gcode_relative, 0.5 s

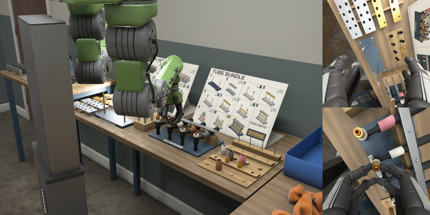R 410 157 954, 0 0 -100, 99 -12 0, 13, tips 19 -14 146, 18 15 146, -18 6 143, -18 -6 143. L 301 588 1069, 0 0 -100, 100 -9 0, 126, tips 18 74 147, 18 -74 147, -18 -74 147, -18 74 147. Base. Camera -263 -995 1529, 44 82 -35, 88 -48 0

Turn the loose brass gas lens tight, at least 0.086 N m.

T1 G91 G1 X-12.0 Y6.8 Z-0.8 A0.3 B0.1 C-44.0 S0.0
T1 M100 (thumb) -0.1 -5.0 1.7
T1 M100 (index) 0.0 8.2 3.3
T1 M100 (middle) 0.0 7.5 3.2
T1 M100 (ring) 0.0 -7.4 3.2
